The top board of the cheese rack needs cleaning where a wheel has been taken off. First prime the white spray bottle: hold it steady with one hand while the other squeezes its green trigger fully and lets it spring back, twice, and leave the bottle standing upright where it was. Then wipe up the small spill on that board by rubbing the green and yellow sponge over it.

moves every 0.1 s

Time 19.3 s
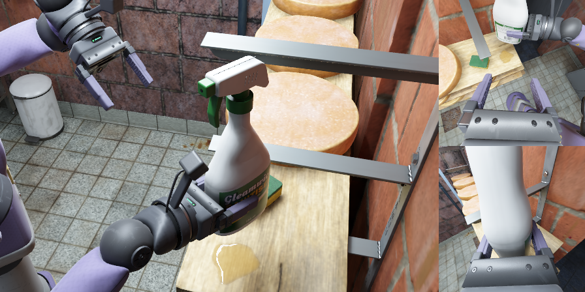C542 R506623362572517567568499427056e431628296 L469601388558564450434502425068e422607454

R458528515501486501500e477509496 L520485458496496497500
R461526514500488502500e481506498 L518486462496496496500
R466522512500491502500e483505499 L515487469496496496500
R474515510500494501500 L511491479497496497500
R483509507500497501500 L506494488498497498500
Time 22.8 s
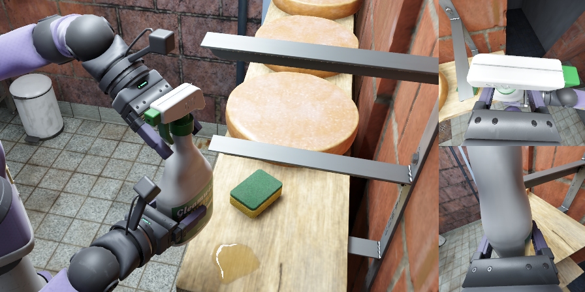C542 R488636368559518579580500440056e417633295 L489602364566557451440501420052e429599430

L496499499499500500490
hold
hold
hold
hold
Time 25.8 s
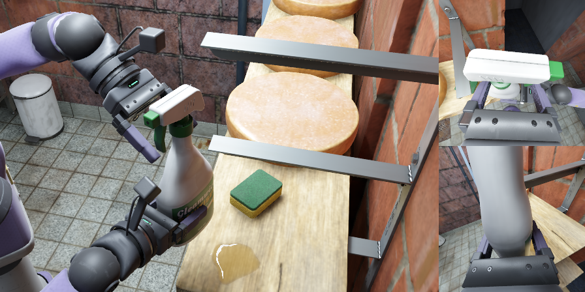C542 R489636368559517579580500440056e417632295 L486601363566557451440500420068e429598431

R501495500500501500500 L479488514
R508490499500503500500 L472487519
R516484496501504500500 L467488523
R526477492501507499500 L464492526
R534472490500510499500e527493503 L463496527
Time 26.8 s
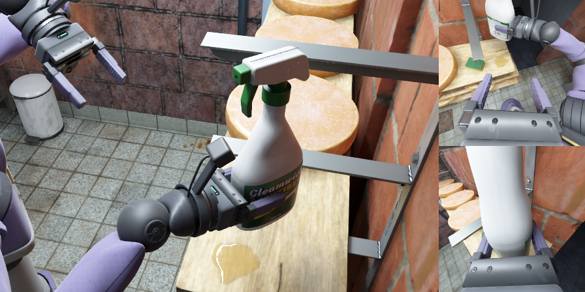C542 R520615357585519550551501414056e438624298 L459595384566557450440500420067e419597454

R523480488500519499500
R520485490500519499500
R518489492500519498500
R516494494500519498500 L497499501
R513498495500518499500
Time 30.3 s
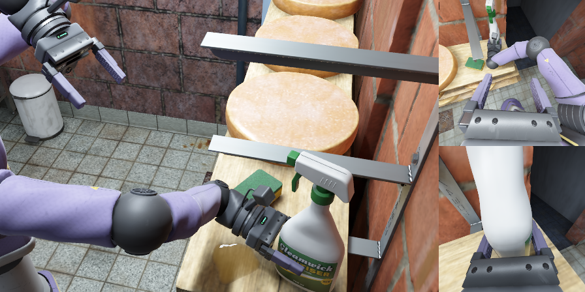C542 R539659356583518448447500415056e473617343 L459595384565557450440500420067e419597454

R498499500500500500512
hold
hold
hold
hold
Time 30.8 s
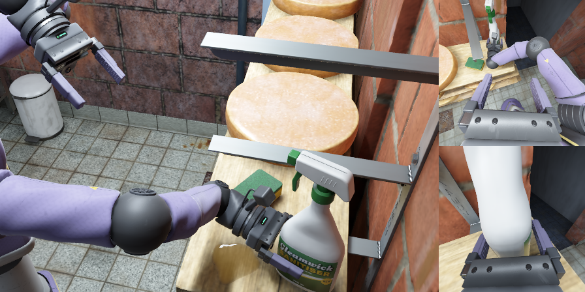C542 R539659356583518448447500415068e473617343 L459595384565557450440500420067e419597454

R496499501
R495499502
R490498505
R482496509501500501500
R475494513502499504500
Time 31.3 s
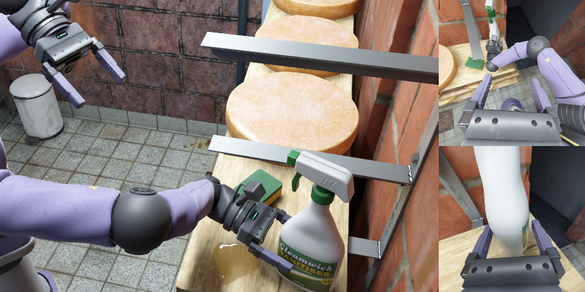C542 R534658359583520448447500415068e473617343 L459595384565557450440500420067e419597454

R470494516503498506500
R471495516504497507500
R475496514506495508500
R480498510507491510500
R485500507507489510500
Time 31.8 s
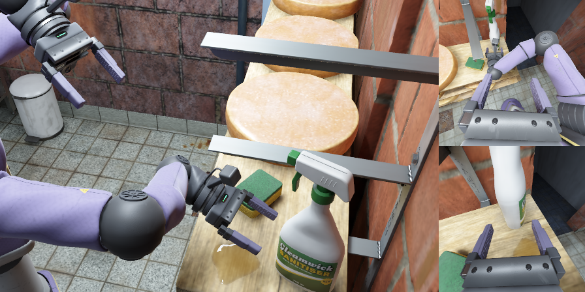C542 R521657367584538461458502409068e472613338 L459595384565557450440500420067e419597454

R489500508506487509500
R490501509505485508500
R491501509505484507500
R492502510504483505500e493497484
R492502511503483504500
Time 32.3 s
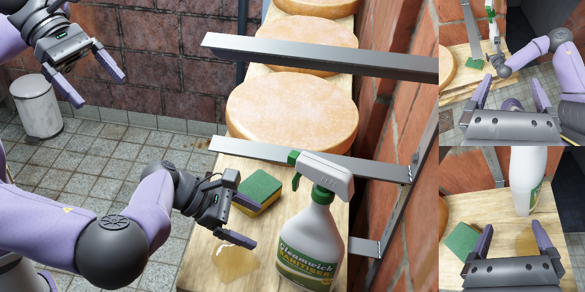C542 R517658372585551491486507401068e468611327 L459595384565557450440500420067e419597454

R492502511503483503500
R492502510503482502500
R493502510502482502500e490510482 Le501502500
R493503510502482501500e491511484
R493503510502482500500e492508486
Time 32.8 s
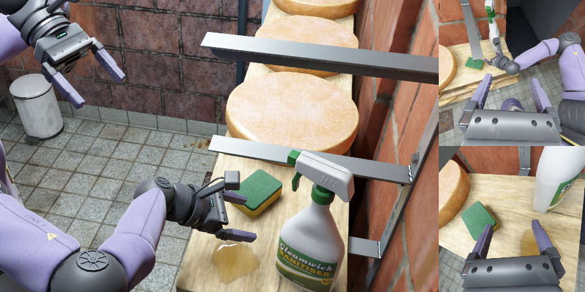C542 R514660377581554522519511402068e463614317 L459595384565557450440500420067e419597454

R492503510501483500500e491514488 Le501502500
R493502509501485499500e489518489
R493502507501486498500e490516490
R492502507500485498500e490512491
R491502507500484497500e490512492 L498499500
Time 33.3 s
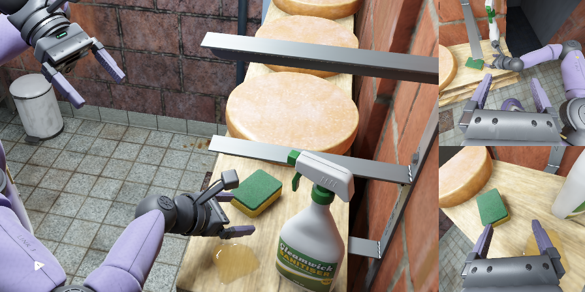C542 R511661382572552546547511413068e457621311 L459595384565557450440500420067e419597454

R490502507500485495500e491512493
R488502507500485494500e491511493
R488501506499486494500e492512496
R488501504499488494500e492511496
R489501503499491495500e493510497
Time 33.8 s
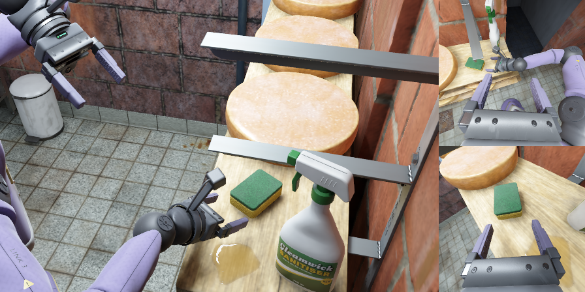C542 R506663385563546562569503428068e452627307 L459595384565557450440500420067e419597454

R492501501499495496500e495508498
R495500500500498497500e497505499
R496499500500499499500e499503500
R497499500e500503501
Re501501501
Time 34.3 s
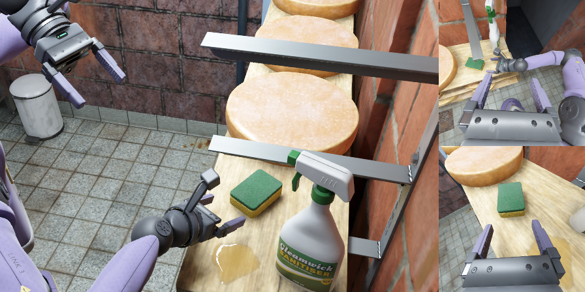C542 R505663385562544564572500430068e450629306 L459595384565557450440500420067e419597454

hold
hold
hold
hold
hold
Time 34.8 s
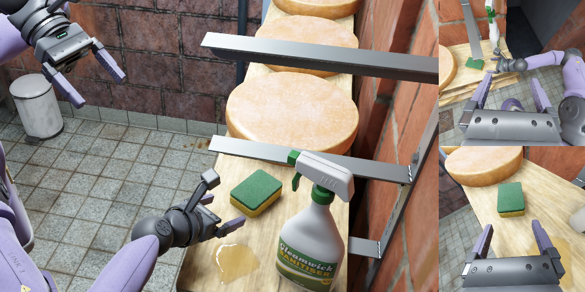C542 R505663385562544564572500430068e450629306 L459595384565557450440500420067e419597454

R496499500
hold
hold
R498500500
R500502502
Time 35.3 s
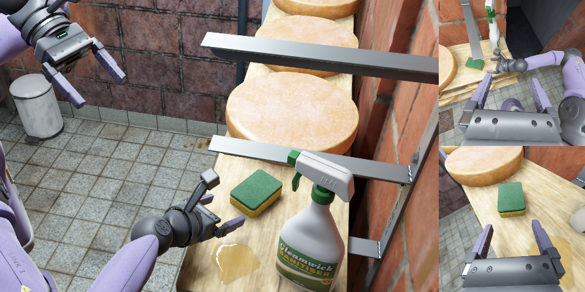C542 R505663386562544564572500430068e450629306 L459595384565557450440500420067e419597454

R503505505
R508508511500500499500e503525513
R512510516e504531519
R514510518e506528523
R515508520
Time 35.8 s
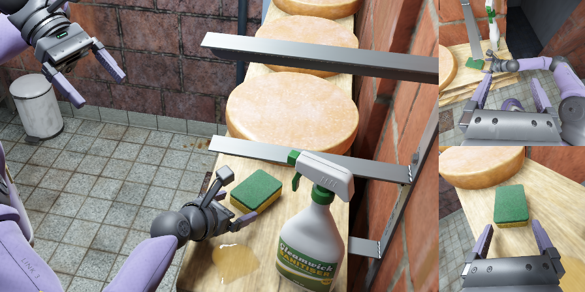C542 R512668393563544565572500430068e452641314 L459595384565557450440500420067e419597454

R513504518
R511500514
R507499510
R503499506
hold
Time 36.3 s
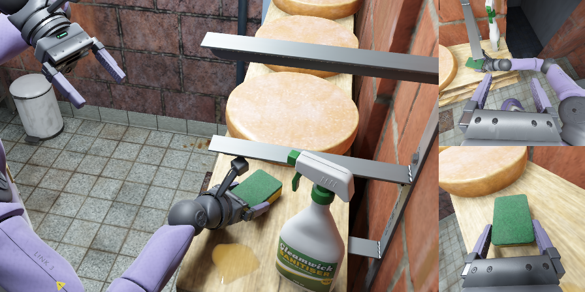C542 R518669399563544565572500430068e456645322 L459595384565557450440500420067e419597454

R498499500
hold
hold
hold
hold
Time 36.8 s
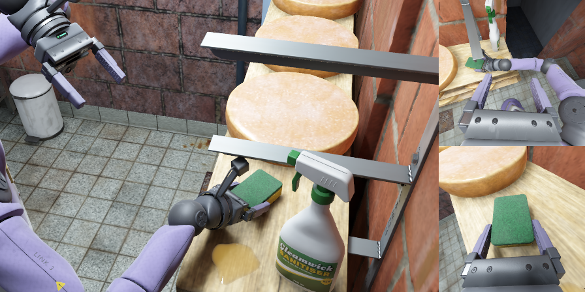C542 R518669399563544565572500430068e456645322 L459595384565557450440500420067e419597454

R498499501
hold
hold
R498500500500500500497
R498501500
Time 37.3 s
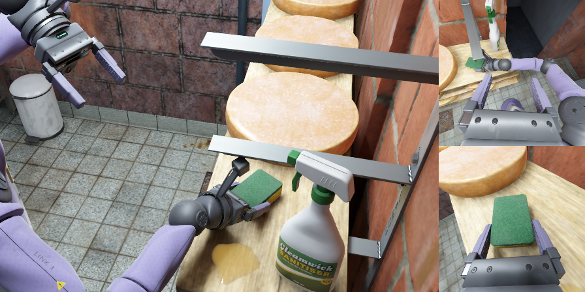C542 R518669399563544565572500430066e456646322 L459595384565557450440500420067e419597454

hold
R497500501500500500497
hold
R497499499500500500497
R494497496
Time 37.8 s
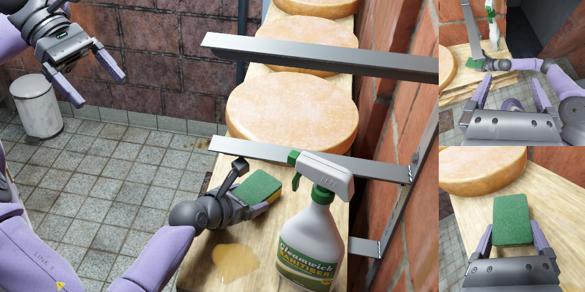C542 R518670399563544565572500430060e456646322 L459595384565557450440500420067e419597454

R489496491500501499497
R485495481500506499500
R481495473500510500497
R480495471500513500500e475514487
R482496472500516500497e458543504
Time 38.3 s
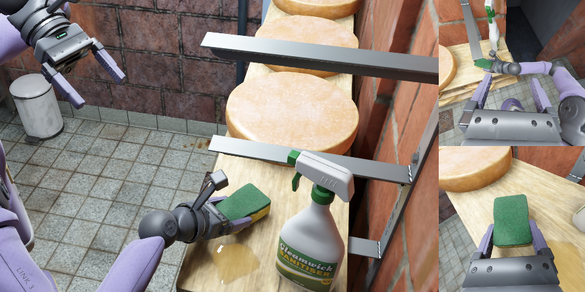C542 R509667387572543554560500420055e447647314 L459595384565557450440500420067e419597454

R486499473500516500500e449557523
R489500475500514500497e447554540
R490501478499512500500e448548560
R489506478499510500497e455533559
R488510478500508500500e465515537
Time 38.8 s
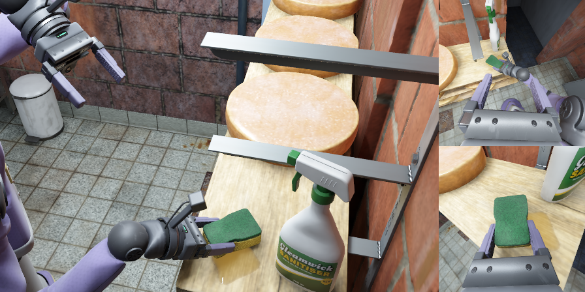C542 R503669374582543536540500408051e419673336 L459595385565557450440500420067e419597454

R491509475500505500497e479503509
R495506472
R504504470500501500497
R512502470
R515502483499501501497
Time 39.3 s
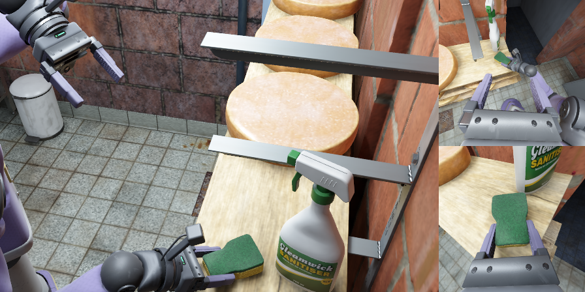C542 R505670359584543534537500407048e414671331 L459595384565557450440500420067e419597454

R513502501
R505501518
R497501529500500500500
R488501526500499500497
R481500516
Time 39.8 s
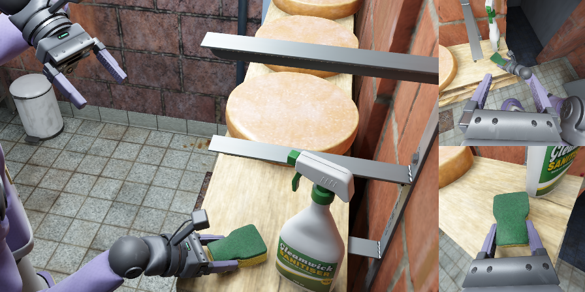C542 R505671368584543533537499407047e416673338 L460595384565557450440500420067e419597454

R485500497
R494501479
R505501473501500501497
R513501476
R513501493500500500497
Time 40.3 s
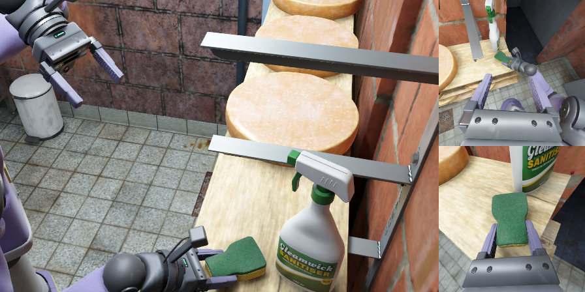C542 R506670359584543534537500407045e415671330 L459595384565557450440500420067e419597454

R509501513
R500501526500500500497
R491500533
R488496532500499501497
R489492527500497501500
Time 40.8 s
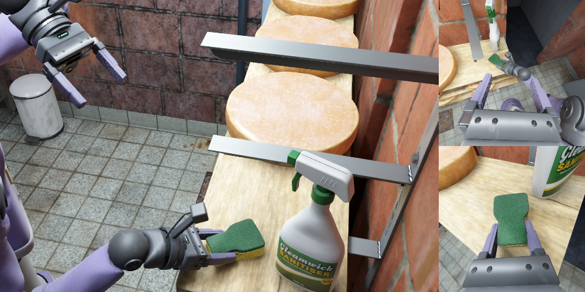C542 R505670372583544534538499407043e417674340 L459595385565557450440500420067e419597454

R498491526500492500497e513501509
R508493527500487500500e525498504
R513496529500484500497
R513498531501483500500
R510499526501485500497
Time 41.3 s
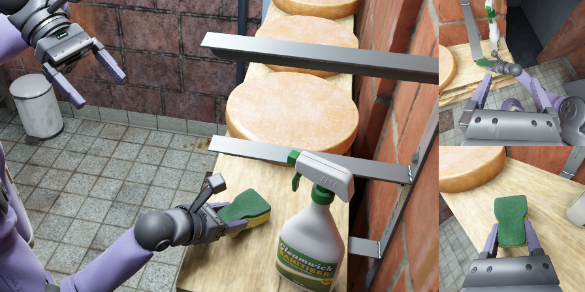C542 R510668387572544554560500420040e429672341 L460595384565557450440500420067e419597454

R505499519500490500500
R501498511500494499497
hold
R498499500500500500497
hold
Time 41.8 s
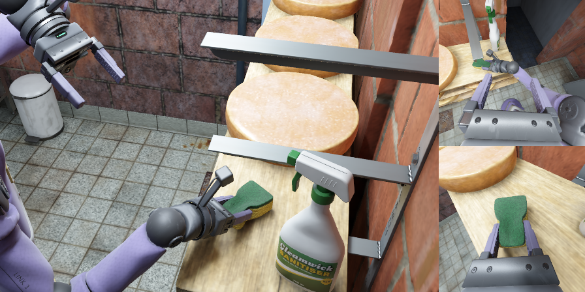C542 R512668391568544559565500424039e433671341 L459595384565557450440500420067e419597454

R498499500500500500497
hold
R498500495500501500497
R497501488
R495502478500503499497
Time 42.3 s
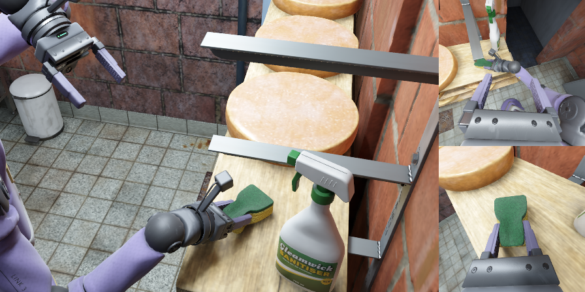C542 R511668387569544558565500424037e432671339 L459595384565557450440500420067e419597454

R493504469500506500500
R489505467500506500500
R485506470500506500500
R482505473499505500500
R480504476
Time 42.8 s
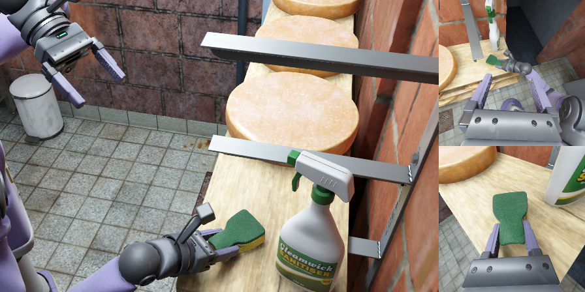C542 R504670371574543551557500418037e421671331 L459595384565557450440500420067e419597454

R482503476
R486502476
R485501482
R480501493
R482502506
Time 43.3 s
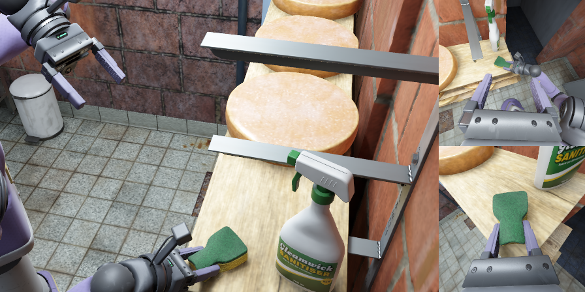C542 R496670363575543551556499417037e410668324 L459595384565557450440500420067e419597454

R489501518
R501501518500500501500
R512501511
R514501497
R510501485
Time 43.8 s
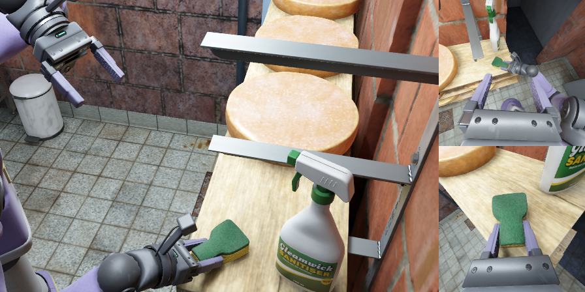C542 R499670367574543551557500418037e413670327 L459595385565557450440500420067e419597454

R499501484
R486502489
R482501502
R485501515
R497501518
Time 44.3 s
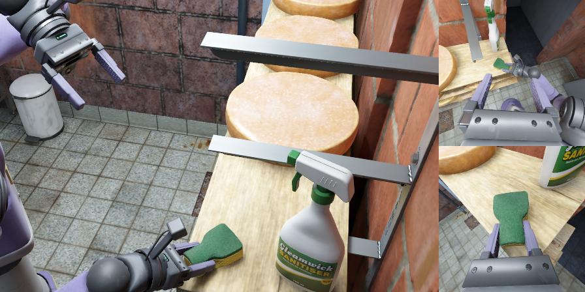C542 R495671366575543550556499417037e408669327 L459595383565557450440500420067e419597454

R511501515
R521501513
R525501513
R525500517500499500500
R523499523500497500500
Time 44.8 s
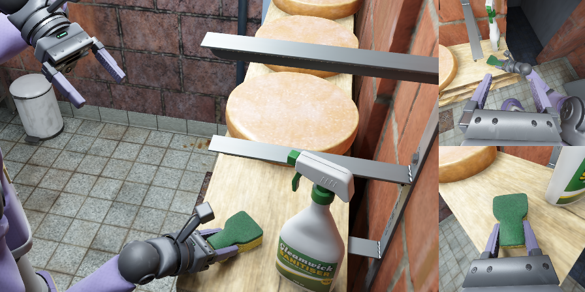C542 R507670374574543552557500418037e421671332 L459595384565557450440500420067e419597454

R518497530500494500500
R513494534500491500500
R509494537500490500500
R507496537500491500500
R506498532500493500500
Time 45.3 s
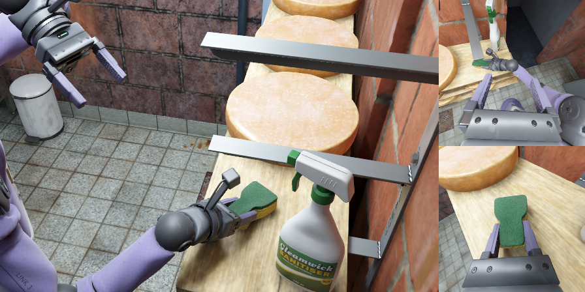C542 R515669393565544562569500428037e435670340 L459595384565557450440500420067e419597454

R507500526500495500500
R506501517
R503501510
R501501505
hold
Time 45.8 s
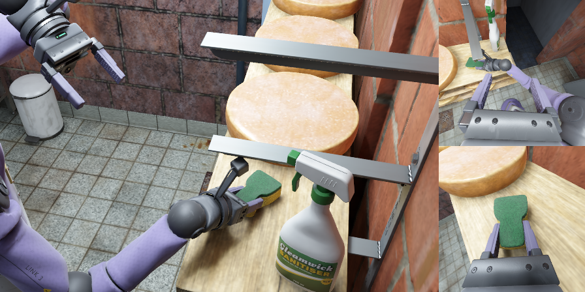C542 R518669399563544564572500430037e440668345 L459595384565557450440500420067e419597454

hold
R498499501
hold
hold
hold
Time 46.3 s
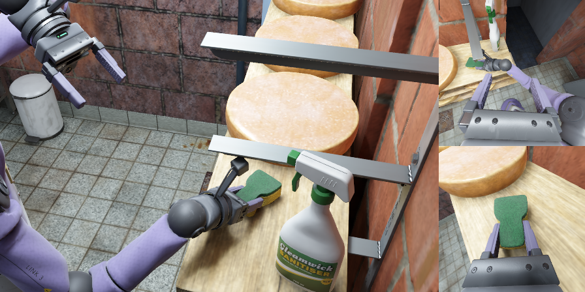C542 R518669399563544564572500430037e441668345 L459595384565557450440500420067e419597454

R498500500500500500531
hold
hold
hold
hold
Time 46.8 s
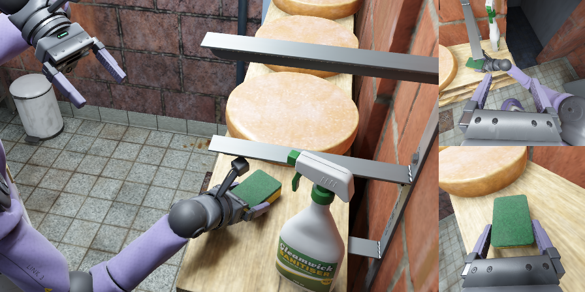C542 R518669399563544564572500430068e440668345 L459595384565557450440500420067e419597454

hold
hold
hold
hold
R495499497
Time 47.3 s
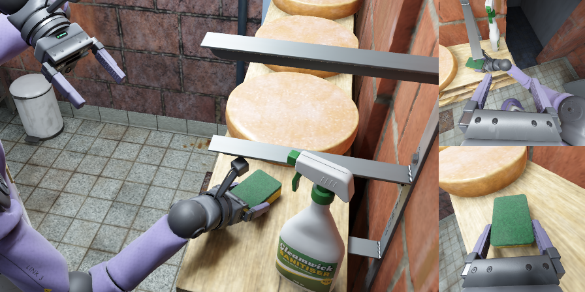C542 R517669399563544564572500430068e440668345 L459595384565557450440500420067e419597454

R490498492
R482495487
R474491484
R466486485
R461481487
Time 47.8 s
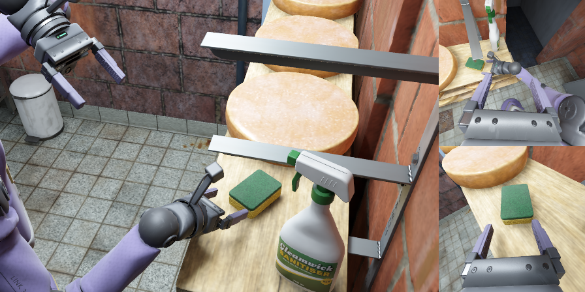C542 R505665391563544564571500430068e432670337 L459595384565557450440500420067e419597454

R461479491
R465480496
R473485499
R482490499
R490494499
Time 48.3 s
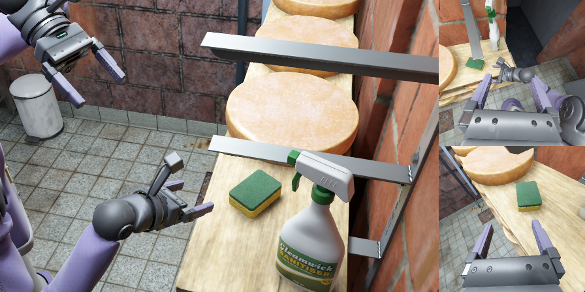C542 R490657389563544564571500430068e425671333 L459595384565557450440500420067e419597454

R495497500
hold
hold
hold
hold
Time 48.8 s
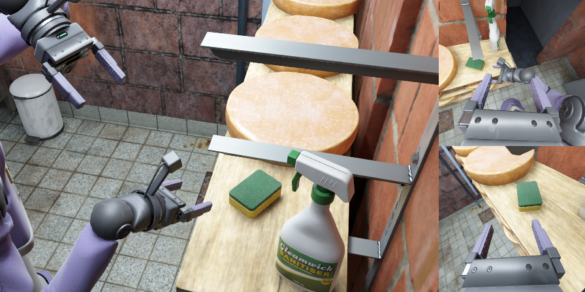C542 R490656389563544564572500430068e425671333 L459595384565557450440500420067e419597454

hold
hold
hold
hold
hold
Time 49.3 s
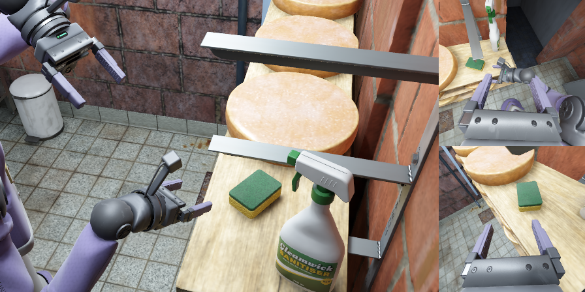C542 R490657389563544564572500430068e425671333 L459595384565557450440500420067e419597454

hold
hold
hold
hold
hold
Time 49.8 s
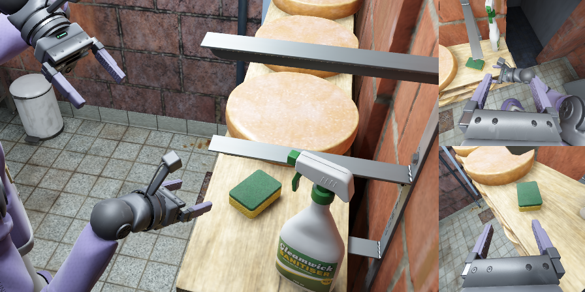C542 R490657389563544564572500430068e425671333 L459595384565557450440500420067e419597454

done
